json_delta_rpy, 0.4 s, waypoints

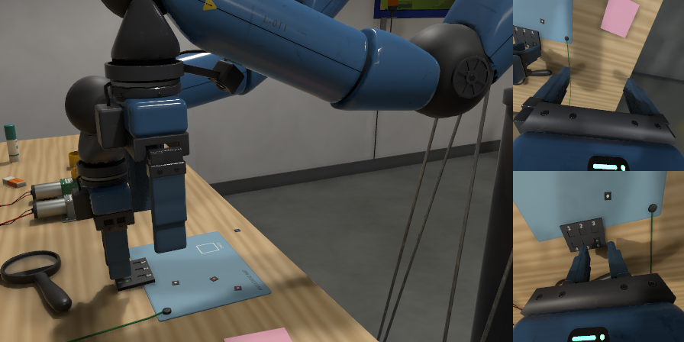R 645 -80 38, -3 1 -100, 3 100 0, 32. L 627 115 182, 0 0 -100, 0 100 0, 94. Camera 724 573 380, -39 -86 -31, -91 41 -1

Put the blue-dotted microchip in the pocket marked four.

{"right": {"position": {"x": 6.5, "y": -0.5, "z": 6.9}, "rotation": {"roll": -0.3, "pitch": -1.2, "yaw": 0.0}}, "left": {"position": {"x": 0.3, "y": 0.2, "z": -0.3}}}
